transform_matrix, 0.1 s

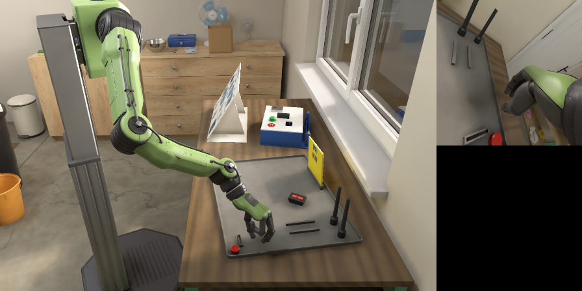R 306 -618 70, -6 -22 -97, 57 -81 15, 22, tips 15 28 124, 23 65 125, 7 65 125, -10 40 66. Base. Camera -114 -1283 825, 35 79 -49, 91 -42 -2
matrix: 0.820 0.569 -0.059 0.306 0.546 -0.809 -0.219 -0.618 -0.172 0.148 -0.974 0.070; gripper: 0.022; thumb: 0.015 0.028 0.124; index: 0.023 0.065 0.125; middle: 0.007 0.065 0.125; ring: -0.010 0.040 0.066
base: 0.000 0.000 0.000

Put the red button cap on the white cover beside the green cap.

matrix: 0.725 0.687 -0.056 0.297 0.665 -0.719 -0.203 -0.591 -0.180 0.110 -0.978 0.062
